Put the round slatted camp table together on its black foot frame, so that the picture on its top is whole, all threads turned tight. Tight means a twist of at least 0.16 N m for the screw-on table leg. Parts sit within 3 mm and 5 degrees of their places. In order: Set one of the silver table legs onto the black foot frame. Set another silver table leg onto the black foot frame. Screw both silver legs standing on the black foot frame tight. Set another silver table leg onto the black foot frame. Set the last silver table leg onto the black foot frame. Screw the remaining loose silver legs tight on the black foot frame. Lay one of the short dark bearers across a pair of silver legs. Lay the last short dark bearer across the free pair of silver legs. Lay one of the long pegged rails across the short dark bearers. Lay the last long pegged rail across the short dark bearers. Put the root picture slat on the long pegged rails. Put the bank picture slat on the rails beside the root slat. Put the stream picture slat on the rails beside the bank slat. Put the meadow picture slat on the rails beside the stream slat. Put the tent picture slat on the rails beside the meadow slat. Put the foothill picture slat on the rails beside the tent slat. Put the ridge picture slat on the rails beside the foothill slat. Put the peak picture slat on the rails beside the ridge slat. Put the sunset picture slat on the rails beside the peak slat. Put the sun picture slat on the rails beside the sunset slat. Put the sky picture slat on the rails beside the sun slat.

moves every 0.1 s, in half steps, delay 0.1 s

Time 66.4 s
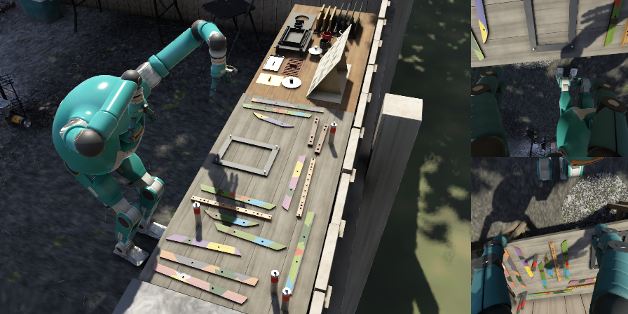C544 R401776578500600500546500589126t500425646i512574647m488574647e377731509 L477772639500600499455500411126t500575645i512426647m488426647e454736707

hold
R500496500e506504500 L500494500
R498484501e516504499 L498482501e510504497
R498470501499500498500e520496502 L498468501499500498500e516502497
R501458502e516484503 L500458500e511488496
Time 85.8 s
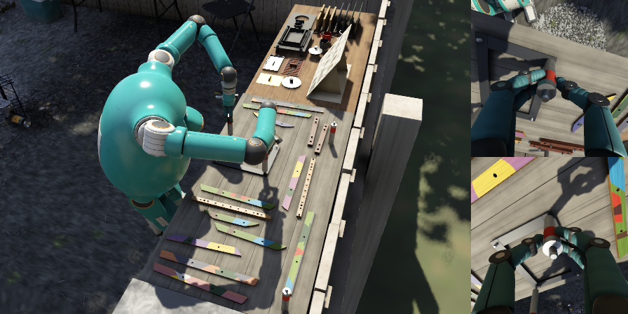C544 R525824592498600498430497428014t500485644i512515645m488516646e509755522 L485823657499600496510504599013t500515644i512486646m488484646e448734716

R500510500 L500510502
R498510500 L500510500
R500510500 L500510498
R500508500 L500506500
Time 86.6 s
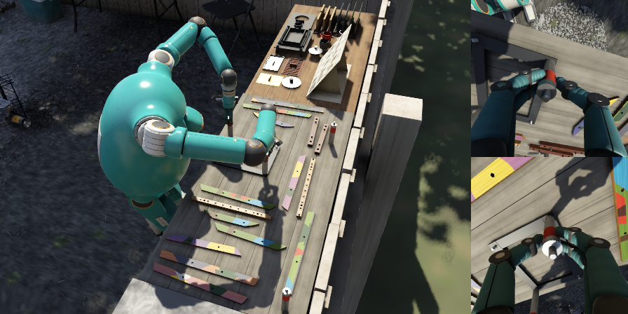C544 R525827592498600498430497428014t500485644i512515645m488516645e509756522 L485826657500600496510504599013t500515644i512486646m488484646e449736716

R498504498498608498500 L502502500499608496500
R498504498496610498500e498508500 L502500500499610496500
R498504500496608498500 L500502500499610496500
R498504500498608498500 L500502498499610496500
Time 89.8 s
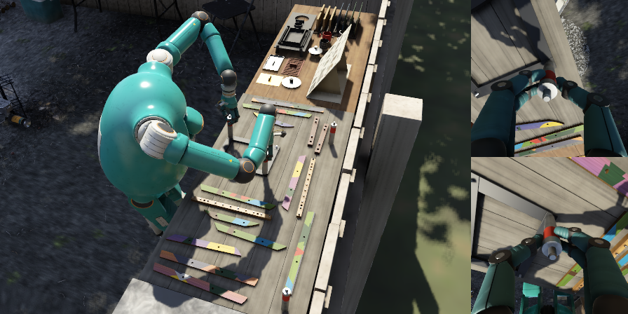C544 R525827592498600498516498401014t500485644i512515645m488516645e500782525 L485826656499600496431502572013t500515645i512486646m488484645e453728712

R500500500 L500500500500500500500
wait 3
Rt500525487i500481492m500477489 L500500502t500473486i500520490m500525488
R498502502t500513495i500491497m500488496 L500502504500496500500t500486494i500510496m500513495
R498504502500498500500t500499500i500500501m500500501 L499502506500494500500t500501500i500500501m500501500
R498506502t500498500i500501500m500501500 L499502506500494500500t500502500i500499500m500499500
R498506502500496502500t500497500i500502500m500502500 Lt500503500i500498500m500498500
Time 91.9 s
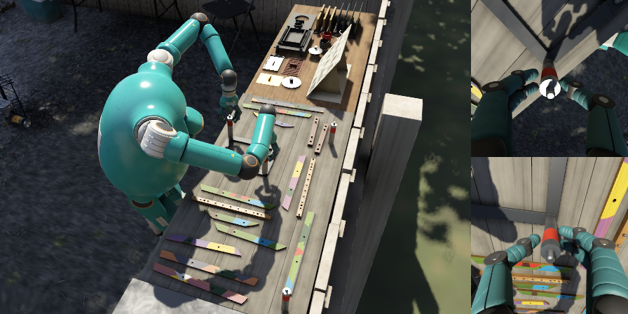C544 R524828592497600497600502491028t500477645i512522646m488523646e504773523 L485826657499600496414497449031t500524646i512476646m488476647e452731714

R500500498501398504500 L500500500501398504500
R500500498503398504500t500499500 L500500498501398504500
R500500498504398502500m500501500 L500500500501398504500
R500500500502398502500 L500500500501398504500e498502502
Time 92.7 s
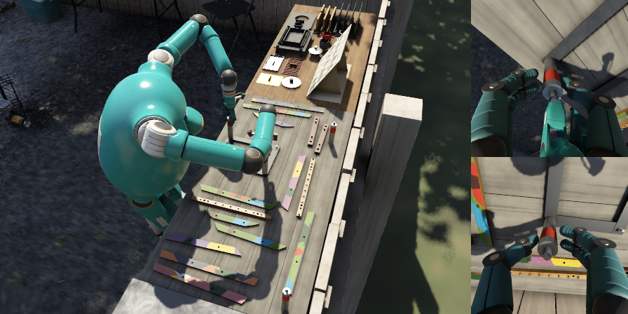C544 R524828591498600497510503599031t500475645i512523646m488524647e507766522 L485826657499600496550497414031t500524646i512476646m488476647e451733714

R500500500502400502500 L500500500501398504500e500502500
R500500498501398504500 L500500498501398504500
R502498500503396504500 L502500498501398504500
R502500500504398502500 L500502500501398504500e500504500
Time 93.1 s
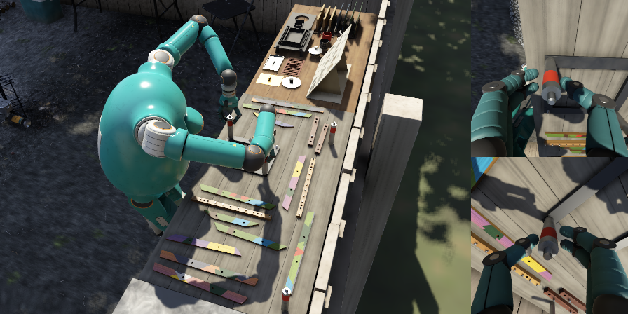C544 R524828591497600497438501578031t500475645i512523646m488524647e508762522 L485826657499600496596499473031t500524646i512476646m488476647e450734715

R500502498502398502500 L500502500501398506500
R498500500502398502500 L500500498501398504500
R500500500502398502500e504482502 L500500500501396504500
R500500500502398502500 L500500500501398504500
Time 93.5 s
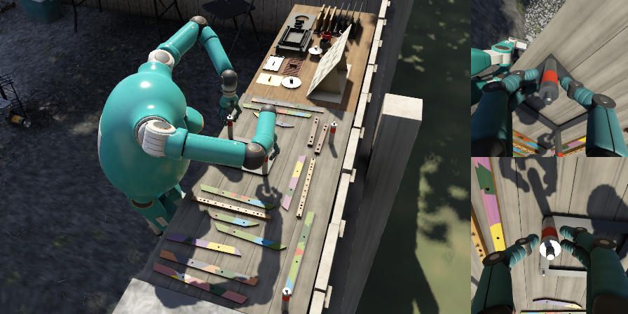C544 R524828591497600498401497511031t500475645i512523646m488524647e509760522 L485827656499600496587503549031t500524646i512476646m488476647e450735715

R500500500502398502500 L500500500501398504500e500500500
R500500498502406502500 L500500500501406504500
R502498498502440502500 L500498500500442502500
R500500500 L500500500500480502500
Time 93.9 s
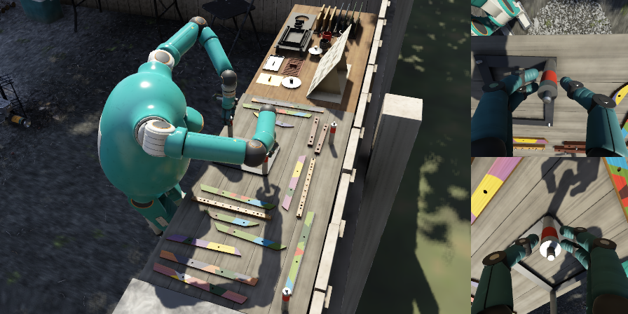C544 R525828591497600497420496440031t500475645i512523646m488524647e509757522 L485826656499600496530504595031t500524646i512476646m488476647e450736715

hold
L500500500500500500500
L500500500
hold
hold
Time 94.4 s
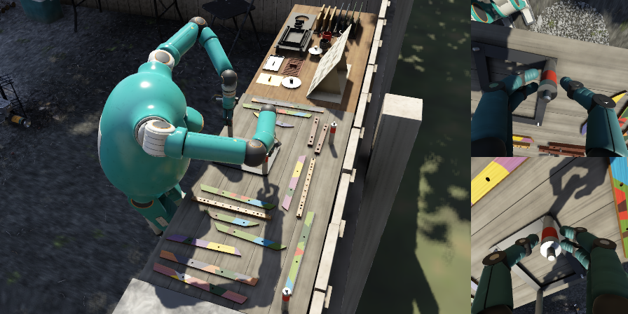C544 R524828591497600497426496433031t500475645i512523646m488524647e509757522 L485826656499600496521504598031t500524646i512476646m488476647e450736715

hold
R500502498
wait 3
Rt500504500i500496500m500495500 Lt500495500i500508500m500505500
R500500500500502500500 L500500500500502500500i500510500
R500500500500504500500t500504500m500495500 L500500500500504500500t500495500i500505500m500505500
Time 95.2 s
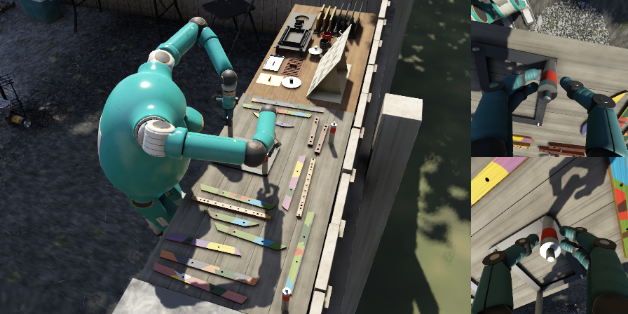C544 R525828591497600497426496433029t500476645i512522646m488523647e509757522 L485826656499600496521504598029t500524646i512478646m488477647e450736715

R500500500500504500500t500504500i500496500m500495500 L500500500500504500500t500495500i500504500m500505500
R500500500500504500500t500504500m500495500 L500500500500504500500t500496500m500505500
R500500500500514498500t500499500i500496500 L500500500500514500500t500489495i500509497m500508497
R500500500498550498500t500506498i500497499m500496498 L500500500498550498500t500478489i500517493m500516493
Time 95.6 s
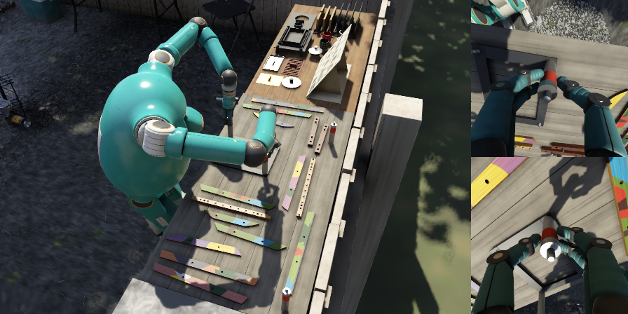C544 R525828591497600497424496435020t500480646i512517646m488517647e509757522 L485826656499600496524504597018t500518646i512484647m488482647e450736715

R500500500498586498500t500518493i500489496m500487495 L500500500499586496500t500476487i500518492m500518492
R500500500498600498500t500529486i500481492m500480491 L500498500499600494500t500479489i500515493m500516493e505492495
R500500500498604498500t500529485i500480491m500478490 L500498498499606496500t500479490i500515494m500517493
R498500500498606498500t500526487i500481492m500479491e498506500 L498498498499608496500
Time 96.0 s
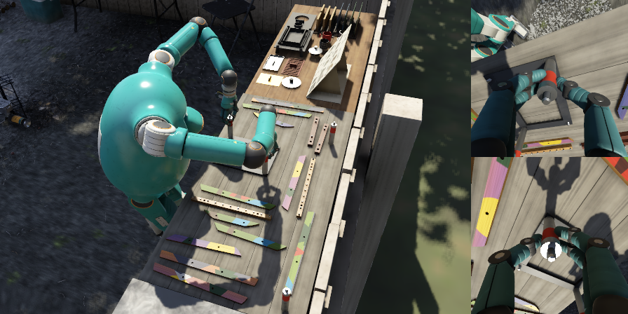C544 R525828591497600497401497485014t500483645i512515645m488515646e509759521 L485827657499600496571503570014t500516645i512487645m488484646e450735715

R498498502498606498500t500520491i500485494m500483493 L498498500499606496500
R498498502498606498500t500517493i500488496m500486495 L498498500499606496500
R500500502498604498500 L496498500499604496500i500513495m500516494e502490498
R500500502496606498500t500516493i500489496m500487495 L496498500497606496500t500479491m500515494
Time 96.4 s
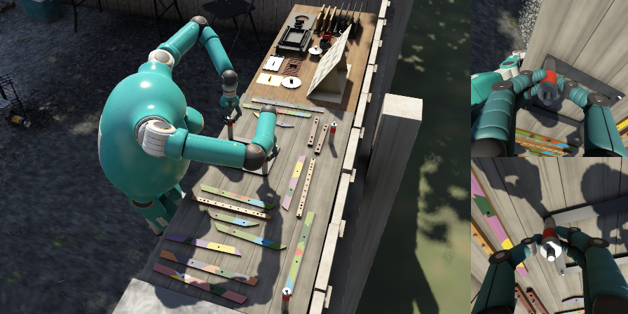C544 R525828591497600498421499561014t500483645i512514646m488515646e508761521 L486827656499600496600501497014t500517645i512488645m488484646e451735715

R500500502497606496500t500518492i500488495m500486495 L496500500497606496500i500512495
R500500502499606496500t500519491i500487495m500485494 L496500501499606496500t500480491i500511496m500514495e502492498
R500500502498606498500t500521490i500486494m500484494 L496498501499606496500t500481491m500513495
R502500502496606498500 L496500501499606496500i500509497
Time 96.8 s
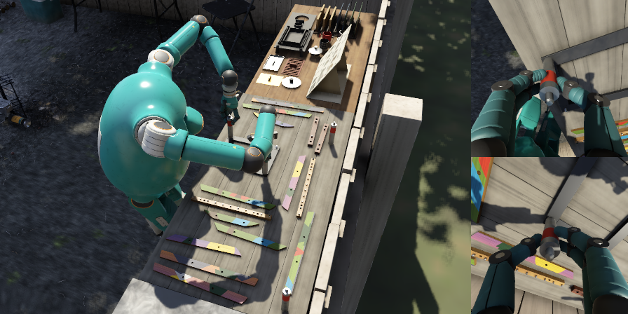C544 R524828591497600498489502599014t500483645i512514645m488515646e507765521 L486827656499600496567497426014t500517645i512488645m488485646e452733714

R502500502496606498500e498510504 L496500503499606496500t500482492m500511496
R502500500499606496500i500487495m500485494 L496500503499606496500
R502500500499606496500 L496500503499604496500i500508497e500488498
R502500500496606498500 L495500505499606496500t500482492
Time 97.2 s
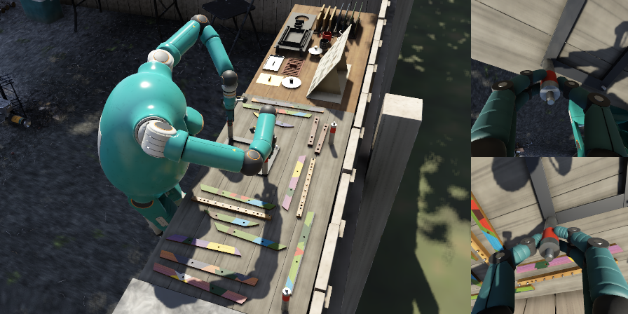C544 R524828591497600498564503577014t500483645i512514645m488515646e506768521 L486827656499600496492496400014t500518645i512488645m488485646e452732714

R502500500496606498500 L495500505499606496500m500510496
R502500500496606498500 L495500505498606498500
R502500500496606498500 L497500506498606498500e500490500
R502500500498606498500 L497500508499604496500
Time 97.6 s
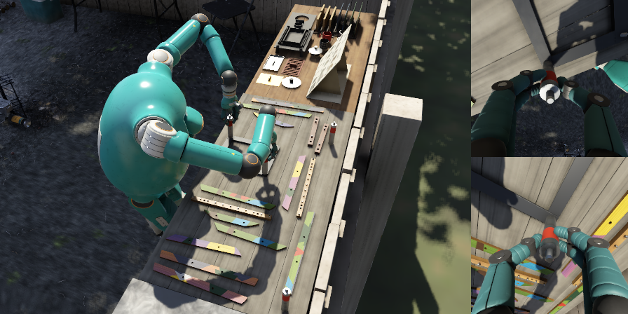C544 R524828591497600498600503507014t500483645i512514645m488515646e504773522 L485827656499600496422497437014t500518645i512488646m488485646e453731713

R500500500498606498500t500518492i500489496m500486495 L497500508499604496500
R500500500496606498500t500520490i500487495m500485494e491518505 L499500508500606496500
R500500500496606498500 L499500508500606496500
R500500500496604498500t500515494i500491497m500489496 L501500506499604496500e502488496
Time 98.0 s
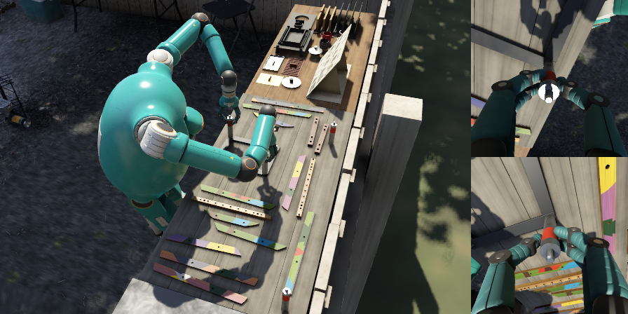C544 R525828591497600498574500433014t500483645i512514645m488515646e502778523 L485827656499600495401500512014t500517645i512487646m488484646e453730713

R500500500498598498500m500488496 L501500506499598496500t500482492i500511496m500512496
R500500500498562500500t500514494m500489496 L503500506500562496500
Ri500491497 Lm500514495
R498500500500502500500t500515494
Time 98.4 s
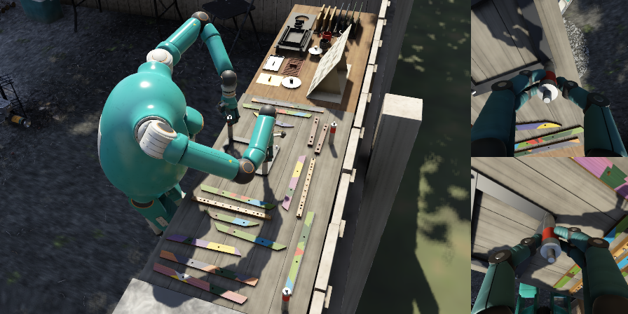C544 R525828591497600498517498402015t500483645i512514646m488515646e500782525 L485827656499600495429503570014t500516645i512487646m488484646e453728712

Rt500517493i500489496m500487495 L503500504502500500500
R498500500500500500500t500519491i500488495m500485494
Ri500487495
L503498504500498500500t500483493m500513496
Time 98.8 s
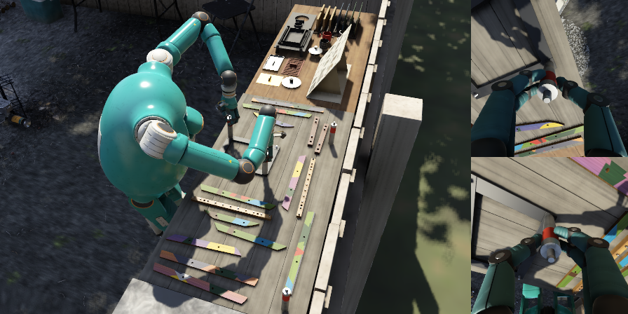C544 R525828591498600498515498401015t500483645i512514645m488515646e500782525 L485827656499600496431502572014t500516645i512487646m488484646e454728712

hold
hold
L500500500500500500500
hold
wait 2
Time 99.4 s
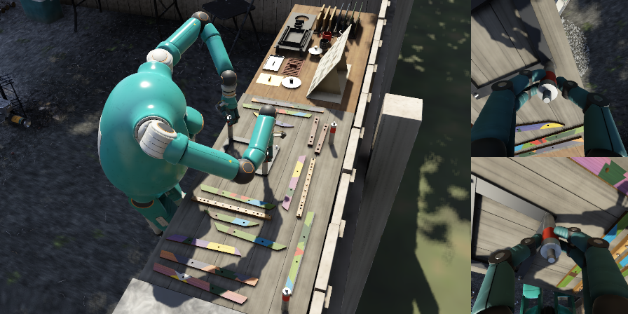C544 R525828591498600498515498401014t500483645i512514645m488515646e500782525 L485827656499600495431503572014t500516645i512487646m488483646e453728712

R498500500500496500500t500517493i500489496m500487495 L502500502500498500500t500486494i500509497m500511496
Rt500507497i500495498m500494498 L503500504502496500500t500494498i500504499m500505499
R498500500500494500500t500499500i500501500m500501500 L503500504502494500500t500501500i500499500m500499500
R498500500500490502500t500498500i500502500m500502500 L504500502500490500500t500502500i500498500m500498500
R498500500500474502500t500498500i500503500m500503500 L503500504500476500500t500503500i500497500m500497500
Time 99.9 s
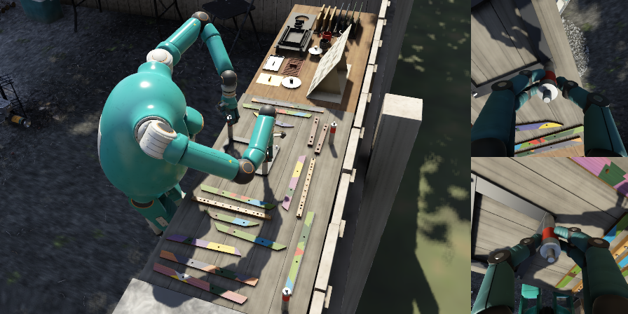C544 R525828591498600498517498402016t500482645i512515646m488515646e500782525 L485827656499600496429502570016t500517646i512486647m488483647e453728712

R500500500500456500500t500497500i500504500m500504500 L501500504502456502500t500503500i500496500m500496500
R500500500502432502500t500495500i500506500m500506500 L500500502502430502500t500506500i500493500m500495500
R500500500504410502500i500505501 L500500500501410504500i500493499m500497500
R502500500504400502500t500498500m500504500 L500500500501400504500t500503500i500495500m500498500e500502500
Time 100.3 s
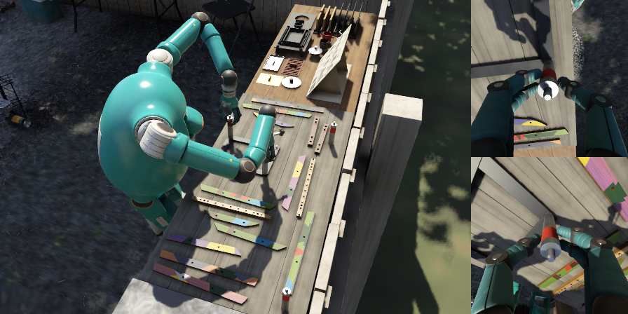C544 R524828591497600497549499413025t500478645i512520646m488520646e501780524 L485827656499600496410501543025t500521646i512480647m488479647e453729713

R500500500502398502500 L500500500501398504500i500498500
R500498500502398502500i500501500 L500500498501398504500
R500498500502398502500e513472496 L500500500501398504500i500501500
R500500500502398502500 L500500500501398504500
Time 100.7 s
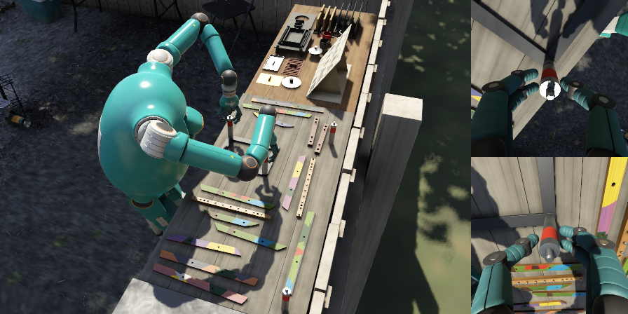C544 R525828591498600497596502471030t500475645i512523647m488523647e503775523 L485827656499600496405498468031t500524646i512476647m488477647e452730713

R500500500504398502500 L500500500501398504500e500502500
R500500500501398504500 L500500500501398504500
R500500500502398502500 L500500500501398504500
R502500500502398502500 L500500500501398504500
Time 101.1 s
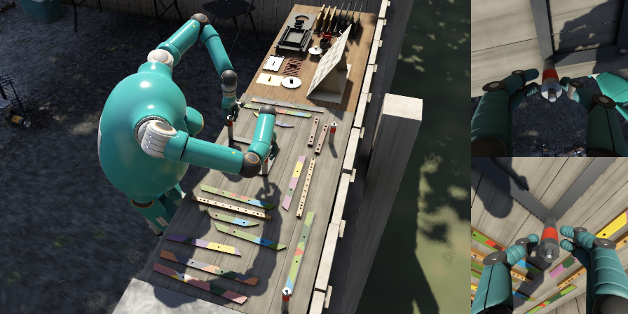C544 R524828591497600497588504547031t500475645i512523646m488523647e505770522 L485827656499600496455496411031t500524646i512477646m488477647e452731714

R500500500502398502500 L500500500501398504500e500502500
R500500498502398502500 L500500500501396504500
R500498500503398504500 L500500500501398504500
R500498500501398504500e504478500 L500500500501398504500
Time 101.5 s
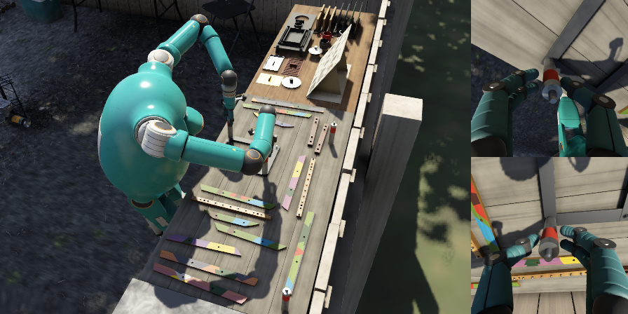C544 R525828591498600497530503595031t500475645i512523646m488523647e507767521 L485827656499600496531496405031t500524646i512477646m488477647e451733714

R500500500502398502500 L500500500501398504500
R502500500502398502500 L500500500501398504500e500502500
R500504498502398502500 L500500500501398506500
R500500500504398502500 L500498498501398504500
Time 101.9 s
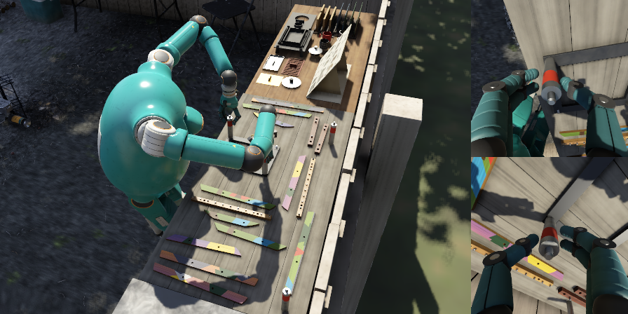C544 R524828591497600497454501589031t500475645i512523646m488523647e508763522 L485827657499600496589499454031t500524646i512477646m488477647e451734715

R500498500502398502500 L500500500501398504500
R500500500502398502500 L498502500501398504500e498502502
R500500500502398502500 L500500500501398504500
R500498500502398502500 L500500500501398504500
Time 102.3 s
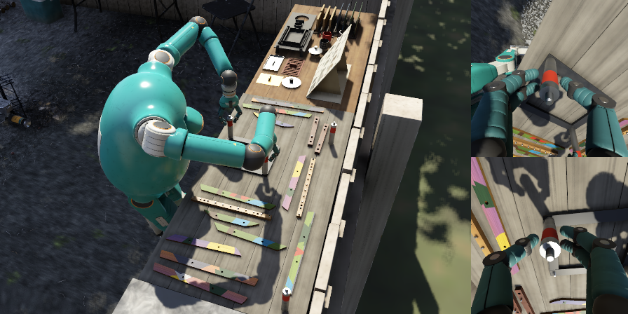C544 R525828591498600497405498530031t500475645i512523646m488523647e508761521 L485827656499600496595502530031t500524646i512477646m488477647e450735715

R500500500502398502500e504484502 L500502500501398506500
R502500500502398502500 L500500500501398504500
R500500500502404502500 L500500500501404504500e500500500
R500500500502442502500 L500500500500442502500
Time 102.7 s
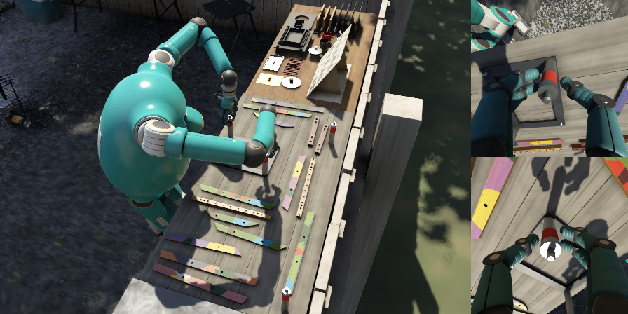C544 R525828591498600497411497455031t500475645i512523646m488523647e509758522 L485827656499600496546504589031t500524646i512477646m488477647e449737715

R500500500500480502500 L502498500500480500500
R500500500500496500500 L500500500
hold
hold
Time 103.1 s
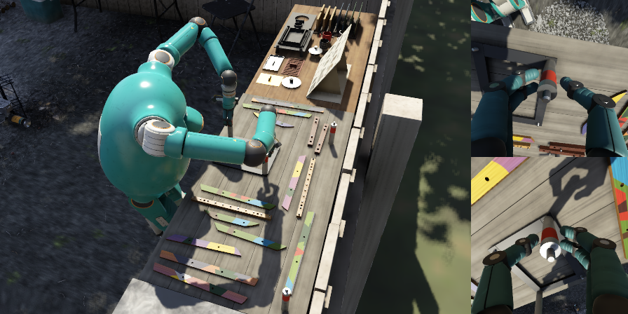C544 R525828591497600497426496433031t500475645i512523646m488523647e509757522 L485827656500600496522504598031t500524646i512477646m488477647e449736715

R500500500500502500500t500504500i500496500m500496500 Lt500495500i500504500m500504500
R500500500500504500500t500505500i500495500m500495500 L500500500500502500500i500505500m500505500
R500500500500504500500t500505500m500495500 L500500500500504500500t500495500m500505500
R500500500500504500500t500505500i500495500m500495500 L500500500500504500500t500495500i500505500m500505500
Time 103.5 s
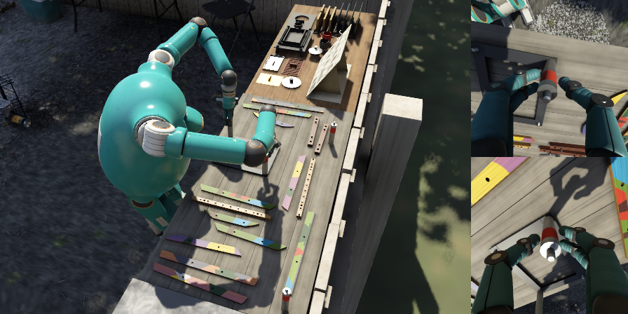C544 R525828591497600498425496434025t500478645i512521646m488521647e509757522 L485827656500600496522504597025t500521646i512479646m488479647e449736715

R500500500500506500500t500505500i500495500m500495500 L500500500500506500500t500496500i500505500m500505500
R500500500500514500500t500503499i500498499m500498499 L500500500500514500500t500494498i500504499m500504499
R500502500498548500500t500512495i500492497m500492497 L500500500498548498500t500483492i500511495m500513495
R500502498498584498500t500521490i500486494m500486494 L500500500499586496500t500474486i500518492m500520491
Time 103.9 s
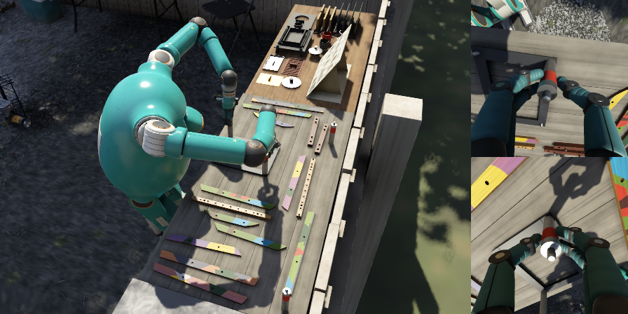C544 R525828591497600498421497439018t500481646i512516647m488517647e509757522 L485827656499600496529504596018t500518646i512484647m488483647e450736715

R498500498498602498500t500522489i500485494m500484493 L500500500499602496500t500478489i500515494m500517493e504492497
R498500500498606498500t500523488i500484493m500483492 L498498498499604496500t500478490m500518493
R498500500496606498500t500525488i500482493m500481493e500506502 L498498498499606496500
R498498500498606498500t500525487i500482492m500481492 L496498500499606496500i500513495
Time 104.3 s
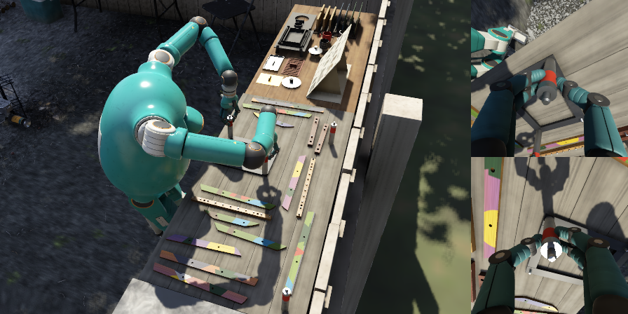C544 R525828591497600498400497505014t500484645i512515645m488515645e508760521 L485827657499600496584503554014t500516645i512486645m488484646e450735715

R498498500498606498500t500526487i500481492m500480492 L496498500499606496500e502492498
R498498502498606498500 L496498500499606494500t500478490i500511496m500516493
R498498502496606498500 L496498500499608494500t500479490i500510496m500515494
R500498502497606496500 L496498501499606496500t500480491i500510497e502492498
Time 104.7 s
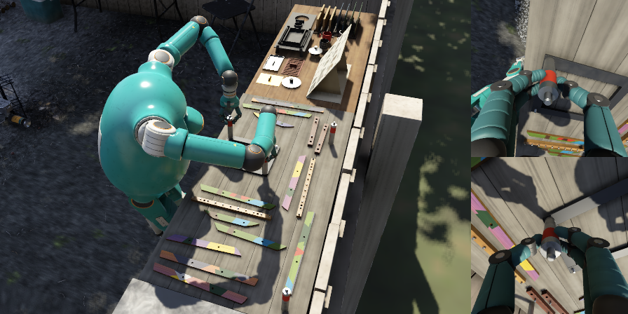C544 R525828591497600498435500576014t500484645i512515645m488515645e508762521 L486827656499600496597500476014t500517645i512487645m488485646e451734715

R500498502497606496500t500525488i500483493m500482493 L496498501499606496500i500509497m500514494
R500498502498606498500 L496498501499606496500t500480491
R500498502498606498500 L496500503499606496500t500481491i500508497m500513495e500490498
R500500502496606498500t500524488i500484493m500484493 L496500503499606496500m500512495
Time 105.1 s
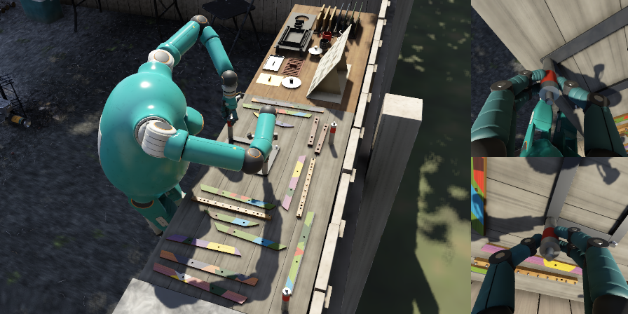C544 R524828591497600498509503600014t500483645i512514645m488515645e507766521 L486827656499600496550497413014t500517646i512487645m488485646e451733714

R500500502496606498500e496510503 L496500503499606496500t500481492i500507498
R500500502497606496500t500523489i500485494m500485494 L496500503499606496500
R502500502498604498500 L495500505499604496500
R502500500498606498500 L497500506499606496500e500490498
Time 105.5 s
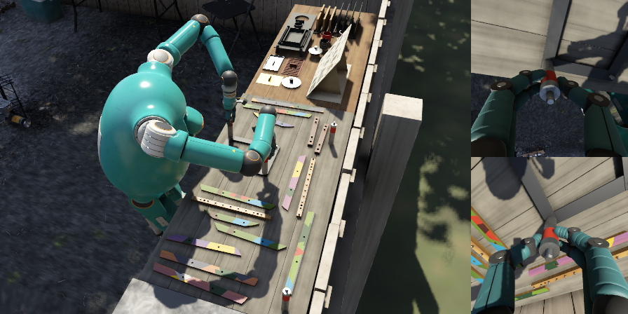C544 R524828591497600497578504562014t500483645i512514645m488514645e506769522 L485827656500600496472496404014t500518646i512487645m488485646e452732714

R502500500496606498500 L497500506500606496500
R502500500496606498500 L497500506500606496500t500482492i500507498m500511496
R502500500496606498500 L497500506499606496500i500506498
R500500500496606498500i500486495 L499500506499606496500m500511496e500490500
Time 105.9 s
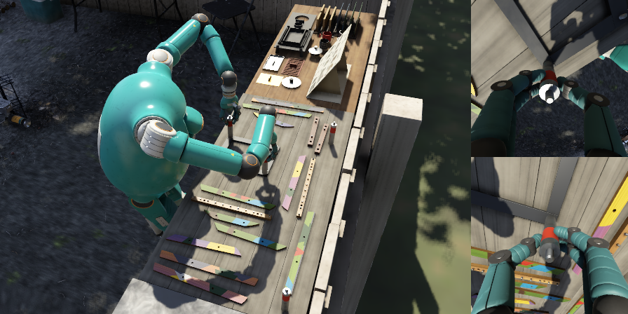C544 R524829591497600498599502487014t500483645i512514645m488515646e504774522 L485827656500600496411498454015t500517646i512487646m488485646e453731713

R500500500496606498500e493520505 L499500506499606496500
R500500500498606498500t500522489 L501500506500604496500
R500500500498606498500 L501500506500606496500
R500500500496600498500 L501500506500600496500i500508497
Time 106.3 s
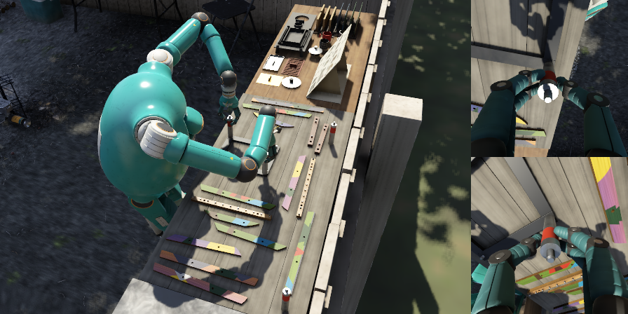C544 R524829591497600498559500419014t500483645i512514645m488515646e502779524 L485827656499600495405501532015t500517645i512486646m488484646e453729713

R500500500498562500500 L503500504500560498500
L504500502500520500500
Lt500483492i500509496m500514495
R500500500498500500500
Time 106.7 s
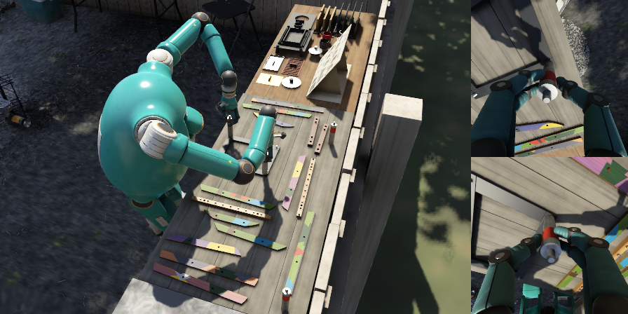C544 R525829591497600498515498401014t500483645i512514646m488515646e500783525 L485827656499600496430502572014t500516645i512486646m488484646e453729712

hold
hold
R498500500500498500500t500517493i500489496m500488496 Lt500486494i500508497m500511496
R500500500500496500500t500506498i500496499m500496499 L502498502500496498500t500495498i500503499m500504499
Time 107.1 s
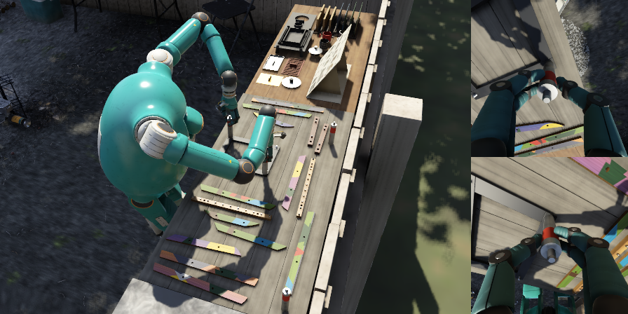C544 R525829591498600497515498401014t500483645i512515646m488515646e500782525 L485827656499600496431502572014t500516645i512486646m488484646e453729712

R500500500500494500500t500499500i500501500m500501500 L502498502500494500500t500501500i500499500m500499500
R498500498500490500500t500498500i500502500m500502500 L504500502500490500500t500502500i500498500m500498500
R500500500502476502500t500497500i500503500m500503500 L504500502502476500500t500503500i500497500m500497500e502496498
R500500500502458502500t500497500i500504500m500504500 L502500502502456502500t500504500i500496500m500496500
